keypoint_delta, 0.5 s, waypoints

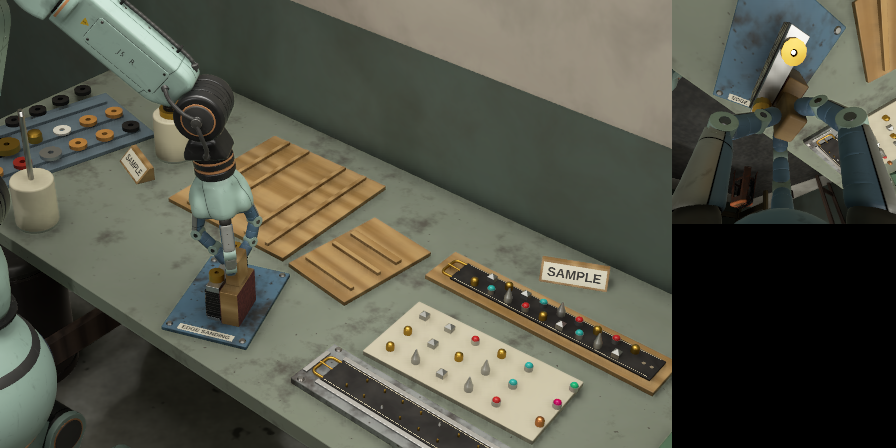R -132 1022 1336, 12 99 -5, 94 -14 -32, 24, tips 0 -12 143, 23 8 145, -22 8 145. Base. Camera 1133, 1 58 81, 100 -2 0

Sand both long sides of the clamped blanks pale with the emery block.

R522499561510498496482503505t500501499i465494480m535494479 B500500500
